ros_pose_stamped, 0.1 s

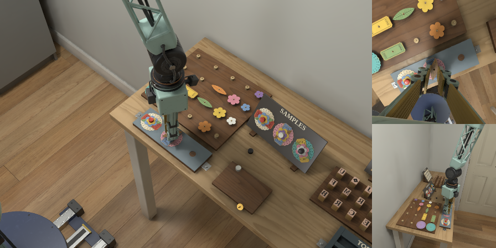R 621 -333 53, 0 0 -100, -54 -84 0, 20. Base. Camera 75 -903 1185, 43 40 -81, 67 -74 -1
pose: {position: {x: 0.6207, y: -0.3335, z: 0.0531}, orientation: {x: -0.960, y: 0.279, z: 0.001, w: 0.001}}
gripper: {position: 0.0199}
base: {forward: 0.0000, left: 0.0000, turn_left: 0.000}

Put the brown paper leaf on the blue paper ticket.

pose: {position: {x: 0.6200, y: -0.3327, z: 0.0521}, orientation: {x: -0.960, y: 0.280, z: 0.001, w: 0.001}}
gripper: {position: 0.0162}
base: {forward: -0.0002, left: 0.0000, turn_left: 0.000}
